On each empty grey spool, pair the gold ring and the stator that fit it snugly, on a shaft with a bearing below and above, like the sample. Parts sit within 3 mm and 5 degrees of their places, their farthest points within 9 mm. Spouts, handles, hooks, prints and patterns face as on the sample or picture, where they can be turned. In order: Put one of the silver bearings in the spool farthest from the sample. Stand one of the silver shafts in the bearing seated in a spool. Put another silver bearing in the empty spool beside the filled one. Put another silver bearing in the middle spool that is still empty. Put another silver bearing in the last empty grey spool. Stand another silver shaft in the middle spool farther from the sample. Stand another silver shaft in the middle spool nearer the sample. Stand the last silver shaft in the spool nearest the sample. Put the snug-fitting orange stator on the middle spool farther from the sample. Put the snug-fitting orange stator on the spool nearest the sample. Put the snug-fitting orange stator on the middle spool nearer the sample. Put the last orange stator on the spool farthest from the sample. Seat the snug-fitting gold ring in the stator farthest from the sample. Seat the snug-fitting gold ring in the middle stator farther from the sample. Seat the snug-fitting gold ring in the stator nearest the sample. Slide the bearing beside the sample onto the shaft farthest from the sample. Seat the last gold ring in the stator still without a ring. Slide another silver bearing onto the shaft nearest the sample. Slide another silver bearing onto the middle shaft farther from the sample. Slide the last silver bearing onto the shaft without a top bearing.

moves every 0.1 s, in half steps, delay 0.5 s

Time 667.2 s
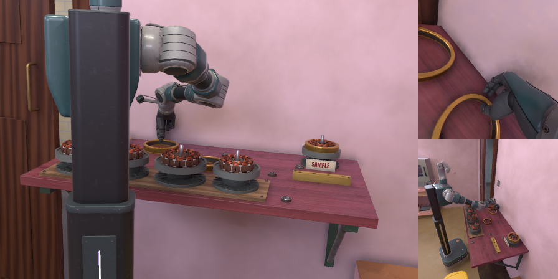C514 R453613702499600500486500599024t515527624i524567625m507566625r490540566l479539559e501550608

R498498499t500504500i500495500m500495500
Rt500504500i500495500m500494500
Rt500499500i500495500m500500499
Rt500502499i500498500m500498499
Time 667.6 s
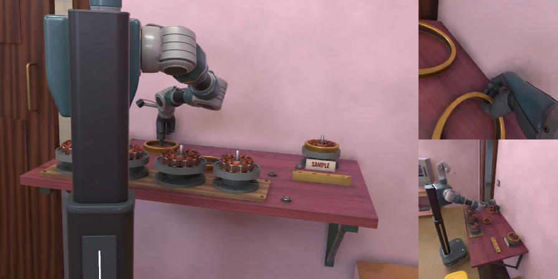C514 R453615702499600500486499599013t515533624i524562625m507560625r490540566l479539559e501550607

Rt501511496i499497498m499494497r500500499l500500499
R499498496500500498500t502519493i498493497m499490496r500500497l500500497
R499488496493500498500t502525490i498490495m499488494
R498478499485500498500t502523491r500500497
